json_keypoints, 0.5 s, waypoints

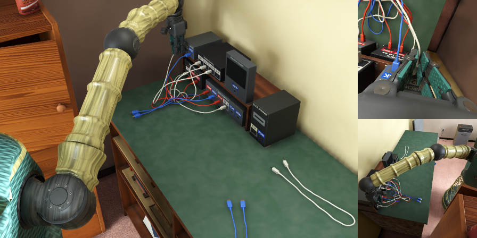R 1020 -405 979, 4 -5 -100, 81 58 0, 10. Base. Camera -583 -614 1862, 78 11 -62, 11 -99 -3
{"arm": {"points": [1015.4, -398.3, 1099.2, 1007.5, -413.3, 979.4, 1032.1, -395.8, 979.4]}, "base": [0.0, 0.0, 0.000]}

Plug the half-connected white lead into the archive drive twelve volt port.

{"arm": {"points": [1021.9, -408.8, 1099.8, 1018.8, -421.6, 980.1, 1035.2, -409.9, 980.1]}}
